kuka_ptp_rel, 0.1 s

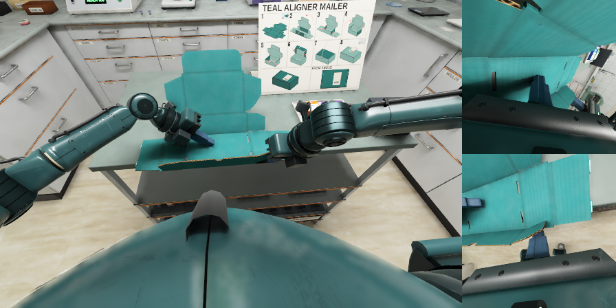R joints 98 55 -115 132 60 -55 83, 393 -146 917, 35 25 -90, 10 -97 -23, 0. L joints 54 34 -63 89 94 -61 40, 488 25 895, 1 -72 -70, -2 -70 72, 0. Torso joints 401. Base. Head -5 52. Camera 102 -7 1322, 62 -5 -79, -9 -100 0

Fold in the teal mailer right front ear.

R: PTP_REL {A1 -0.31, A2 -0.47, A3 1.13, A4 -5.36, A5 10.85, A6 2.14, A7 -9.19}
L: GRIP(0.5)
